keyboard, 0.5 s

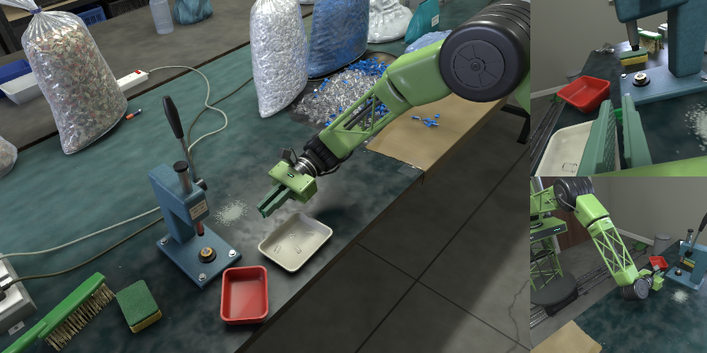R -75 667 652, -70 19 -68, -70 0 72, 10. Base. Camera 753, -6 65 76, 100 10 0

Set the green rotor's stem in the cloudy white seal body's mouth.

> x10 B 0 103 -0.1
